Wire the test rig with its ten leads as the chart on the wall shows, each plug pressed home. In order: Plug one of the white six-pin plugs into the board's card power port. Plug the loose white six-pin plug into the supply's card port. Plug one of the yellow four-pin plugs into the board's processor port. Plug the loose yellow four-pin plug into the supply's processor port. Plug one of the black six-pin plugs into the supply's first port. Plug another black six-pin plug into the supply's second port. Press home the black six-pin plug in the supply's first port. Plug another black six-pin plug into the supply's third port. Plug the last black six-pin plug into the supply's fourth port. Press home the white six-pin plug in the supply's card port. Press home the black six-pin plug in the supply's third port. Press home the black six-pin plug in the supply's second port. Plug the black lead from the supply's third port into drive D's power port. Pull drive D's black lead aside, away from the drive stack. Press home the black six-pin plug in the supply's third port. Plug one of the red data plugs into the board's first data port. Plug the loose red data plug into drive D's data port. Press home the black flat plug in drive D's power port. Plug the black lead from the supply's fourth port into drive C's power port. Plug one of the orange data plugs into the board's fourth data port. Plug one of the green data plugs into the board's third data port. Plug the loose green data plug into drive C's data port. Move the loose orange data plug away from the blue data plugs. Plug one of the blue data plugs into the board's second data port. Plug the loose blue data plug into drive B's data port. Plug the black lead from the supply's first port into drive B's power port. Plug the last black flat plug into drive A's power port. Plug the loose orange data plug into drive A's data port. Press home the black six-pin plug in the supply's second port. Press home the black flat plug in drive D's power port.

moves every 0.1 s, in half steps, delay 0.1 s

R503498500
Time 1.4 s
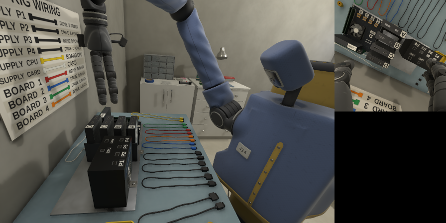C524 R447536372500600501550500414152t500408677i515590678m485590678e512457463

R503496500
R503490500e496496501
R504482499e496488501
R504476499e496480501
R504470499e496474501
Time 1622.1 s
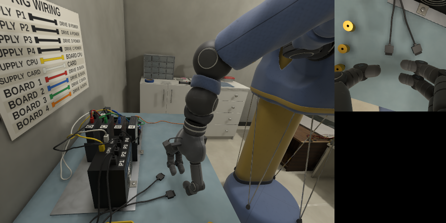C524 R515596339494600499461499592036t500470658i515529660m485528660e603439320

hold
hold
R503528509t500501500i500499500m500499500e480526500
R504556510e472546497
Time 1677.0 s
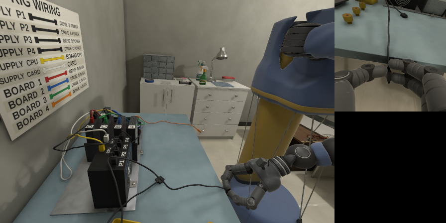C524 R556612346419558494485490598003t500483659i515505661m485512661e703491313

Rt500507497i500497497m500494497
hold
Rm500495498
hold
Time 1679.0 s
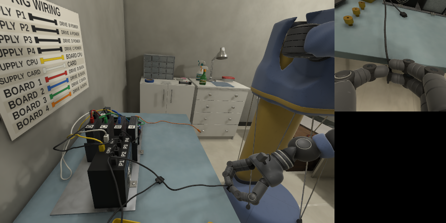C524 R557607346425566495485490598000t500486659i515506660m485510660e695476311

R489472500506502460500e394394492
R484474498506502460500e401426496
R477478500506502458500e400452495
R469482500506502458500e377452497
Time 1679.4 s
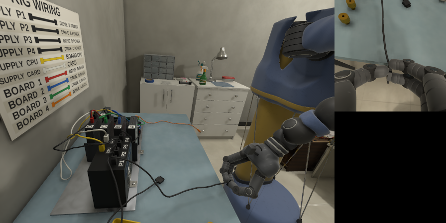C524 R555602346445584500484490598000t500486659i515506660m485510660e675454309

R462486498506502460500e347440507
R455490499506502460500e333440515
R455492499508502459500
R458494499508502462500
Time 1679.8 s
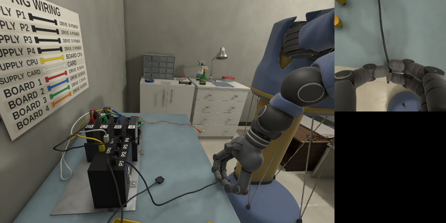C524 R548600346471596505482490598000t500486659i515506660m485510660e647443310

R467502501505502470500
R479510501503500480500
R490516501502500490500
R499516501
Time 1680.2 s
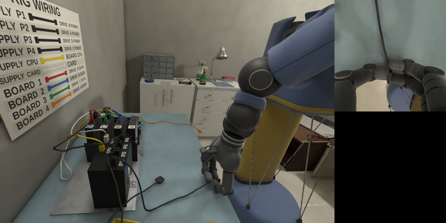C524 R541602345493599509481490598000t500486659i515506661m485510660e624439314

R501510501499500499500
hold
hold
hold
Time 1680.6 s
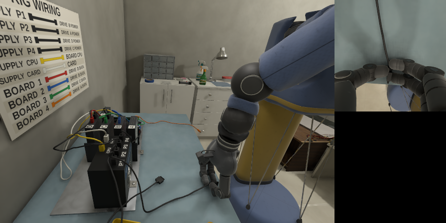C524 R541605346495599509481490598000t500486659i515506661m485510660e621442314

Rt500505497
Rt500499499i500503499m500501499
Rt500490500i500514500m500511500
Rt500485500i500519499m500517500
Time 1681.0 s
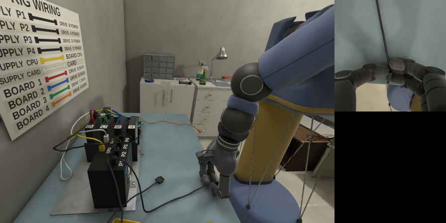C524 R541605345495599509481490598003t500485658i515509660m485512660e621442314

Rt500486501i500518500m500516500
Rt500492500m500509500
Rt500497500i500505500
hold
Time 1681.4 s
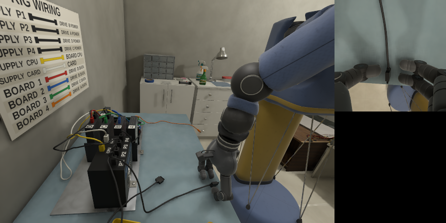C524 R541605345495599509481490598035t500470659i515528660m485528660e621442314

hold
hold
hold
hold
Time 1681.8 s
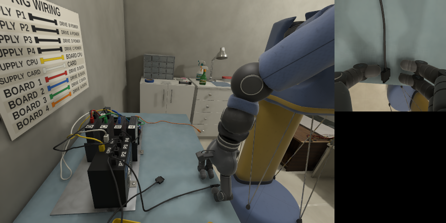C524 R541605345495599509481490598036t500469659i515529660m485528660e621442314

hold
R501496499
R503496494497500500500
R503496494487500501500
R503496494480500500500e459486515
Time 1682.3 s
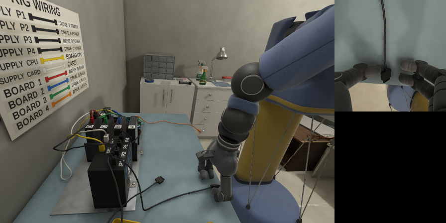C524 R541605345495600508481491598036t500469659i515529660m485528660e621441314

R503496492486500500500
R503498486494500500500
R504498482
R504496484
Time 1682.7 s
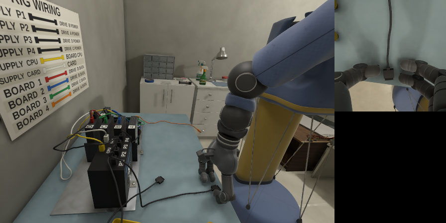C524 R541605342495600499481500598036t500469659i515529660m485528660e617439316

R503496486
R502494490
R500492497
R501488504
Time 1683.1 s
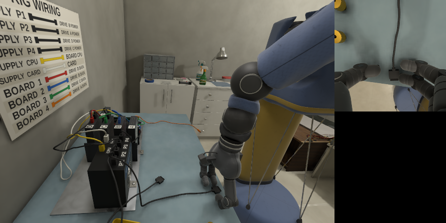C524 R542605339495600499481500598036t500469659i515529660m485528660e618439315

hold
hold
hold
R500474511t500506500i500495500m500495500
